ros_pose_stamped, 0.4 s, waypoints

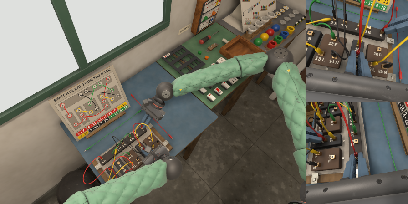R 752 -26 66, -6 71 -71, 100 9 1, 7. L 643 52 66, 73 2 -69, 2 -100 0, 7. Base. Camera 394 245 1028, 38 -35 -86, -66 -75 2
right_pose: {position: {x: 0.7516, y: -0.0258, z: 0.0656}, orientation: {x: -0.623, y: -0.681, z: -0.262, w: 0.281}}
right_gripper: {position: 0.0071}
left_pose: {position: {x: 0.6428, y: 0.0519, z: 0.0656}, orientation: {x: -0.919, y: -0.009, z: -0.395, w: 0.005}}
left_gripper: {position: 0.0071}
base: {forward: 0.0000, left: 0.0000, turn_left: 0.000}

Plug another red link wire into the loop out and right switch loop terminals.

right_pose: {position: {x: 0.7512, y: -0.0260, z: 0.0649}, orientation: {x: -0.623, y: -0.682, z: -0.259, w: 0.282}}
right_gripper: {position: 0.0004}
left_pose: {position: {x: 0.6426, y: 0.0522, z: 0.0632}, orientation: {x: -0.924, y: -0.008, z: -0.383, w: 0.004}}
left_gripper: {position: 0.0000}
